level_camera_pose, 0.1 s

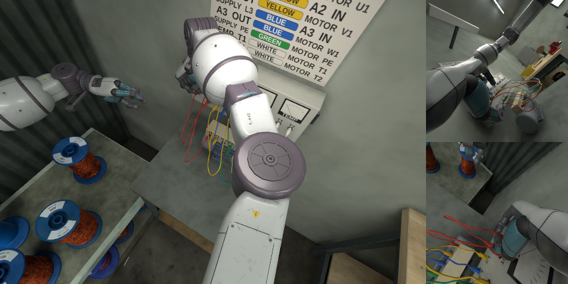R -11 589 592, 43 90 -8, -77 41 49, 0, tips 25 44 134, 27 70 135, 9 56 79. L -217 576 509, 82 58 0, -55 77 32, 39, tips 23 -18 143, 22 -98 145, 9 -55 92. Base. Camera 879, 7 85 53, 100 -8 0
R497647398543590492423541549000t500500500i500500500m500500500 L446644377582558500445577532039t500500500i500500500m500500500 B500500500

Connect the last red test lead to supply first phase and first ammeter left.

R497647398544589494423541549000t502511495i502489494m500500501 L446644377581558500445577532038
